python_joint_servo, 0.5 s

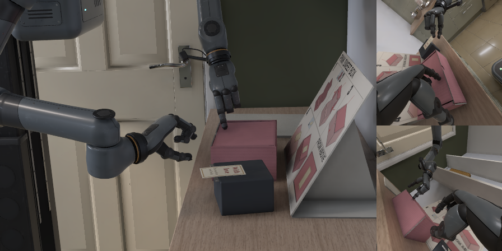R joints -38 13 10 116 118 -58 -114, 372 -208 109, 70 46 -55, 30 51 80, 20, tips 17 21 124, 26 71 125, 6 44 75, -13 41 66. L joints 99 45 -139 111 -13 -8 89, 447 43 109, 17 16 -97, -15 98 14, 61, tips 17 7 123, 28 -97 125, 6 -44 75, -13 -40 67. Torso joints 827. Base. Camera 494 -1452 506, -9 96 -27, 100 8 -5
right.servo_j([-0.660, 0.228, 0.178, 2.019, 2.065, -1.006, -1.993])
right.gripper.move(0.020)
right.move_thumb(0.017, 0.021, 0.124)
right.move_index(0.026, 0.071, 0.125)
right.move_middle(0.006, 0.044, 0.075)
right.move_ring(-0.013, 0.041, 0.066)
left.servo_j([1.724, 0.794, -2.418, 1.933, -0.220, -0.137, 1.558])
left.gripper.move(0.061)
left.move_thumb(0.017, 0.007, 0.123)
left.move_index(0.028, -0.097, 0.125)
left.move_middle(0.006, -0.044, 0.075)
left.move_ring(-0.013, -0.040, 0.067)
torso.move(0.827)
base.move(0.000, 0.000, 0.000)

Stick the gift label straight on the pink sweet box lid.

right.servo_j([-0.593, 0.205, 0.271, 1.701, 2.458, -1.113, -1.852])
right.gripper.move(0.012)
right.move_thumb(0.017, 0.024, 0.123)
right.move_index(0.025, 0.065, 0.125)
right.move_middle(0.006, 0.043, 0.075)
right.move_ring(-0.013, 0.040, 0.067)
left.servo_j([1.809, 0.622, -2.388, 1.576, -0.054, 0.363, 1.549])
left.gripper.move(0.062)
left.move_index(0.028, -0.099, 0.125)
base.move(0.000, 0.000, 0.001)
